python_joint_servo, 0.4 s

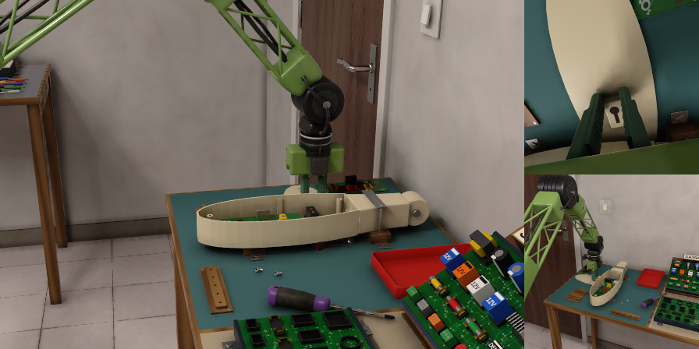R joints -5 51 89 1 40 94, 952 86 806, -1 1 -100, 100 1 -1, 23. Torso joints 594. Base. Camera 583 -1249 1414, 18 92 -36, 98 -19 0
arm.servo_j([-0.093, 0.892, 1.551, 0.020, 0.705, 1.637])
arm.gripper.move(0.023)
torso.move(0.594)
base.move(0.000, 0.000, 0.000)

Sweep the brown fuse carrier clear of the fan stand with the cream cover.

arm.servo_j([-0.069, 0.891, 1.560, -0.003, 0.693, 1.631])
arm.gripper.move(0.000)
